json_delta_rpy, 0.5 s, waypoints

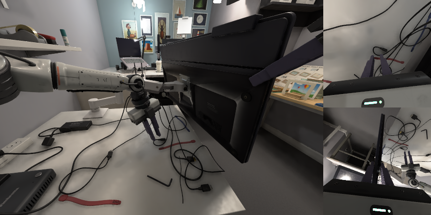R 459 -201 352, 72 20 -66, -42 89 -19, 24. L 552 88 62, 7 -27 -96, 74 -63 23, 22. Base. Head 7 26. Camera 162 12 401, 89 11 -44, 12 -99 0

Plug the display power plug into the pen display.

{"right": {"position": {"x": -0.9, "y": -1.9, "z": 1.8}, "rotation": {"roll": 0.0, "pitch": -0.3, "yaw": -0.9}, "grip": 0.00}, "left": {"position": {"x": 14.9, "y": -3.1, "z": -0.1}, "rotation": {"roll": -2.0, "pitch": 10.6, "yaw": 34.8}}, "base": {"forward": -0.2, "left": 0.0, "turn_left": 0.0}}
